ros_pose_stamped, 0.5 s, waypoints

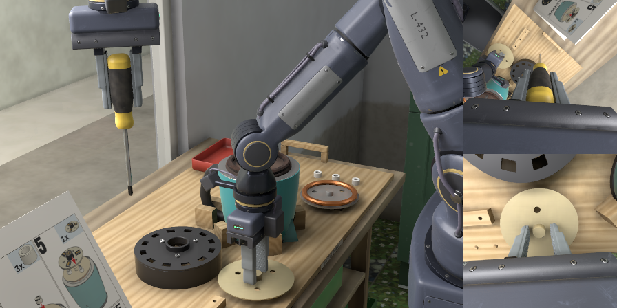R 412 155 40, -1 0 -100, 0 -100 0, 33. L 518 336 378, -1 0 -100, 82 57 -1, 29. Base. Camera -36 1041 652, 45 -81 -38, -88 -48 -2
right_pose: {position: {x: 0.4120, y: 0.1550, z: 0.0401}, orientation: {x: -1.000, y: -0.001, z: 0.003, w: 0.002}}
right_gripper: {position: 0.0329}
left_pose: {position: {x: 0.5184, y: 0.3363, z: 0.3784}, orientation: {x: -0.463, y: -0.886, z: 0.001, w: 0.007}}
left_gripper: {position: 0.0288}
base: {forward: 0.0000, left: 0.0000, turn_left: 0.000}

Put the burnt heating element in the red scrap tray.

right_pose: {position: {x: 0.4159, y: 0.1474, z: 0.1673}, orientation: {x: -1.000, y: -0.001, z: 0.003, w: 0.002}}
left_pose: {position: {x: 0.5181, y: 0.3364, z: 0.3788}, orientation: {x: -0.463, y: -0.886, z: 0.001, w: 0.007}}
left_gripper: {position: 0.0002}
